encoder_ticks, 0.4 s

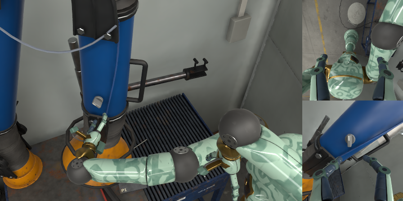R joints 109 -15 121 50 -26 95 -42, 421 -360 1598, -54 -84 -7, -59 32 75, 35, tips 0 -24 96, 0 23 97. L joints 157 10 -106 77 -26 104 -25, 248 -22 1706, 0 0 -100, 0 -100 0, 83, tips 0 50 96, 0 -49 97. Torso joints 781. Camera 494 175 2270, -27 -60 -75, -91 41 -1
3293,1875,3422,2614,1748,3125,1571,35,0,-24,96,0,23,97,3832,2160,839,2921,1754,3235,1769,83,0,50,96,0,-49,97,781

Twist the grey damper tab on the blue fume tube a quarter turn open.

3285,1895,3414,2590,1745,3130,1570,36,0,-24,96,0,23,97,3832,2159,839,2920,1753,3236,1769,83,0,50,96,0,-49,97,781
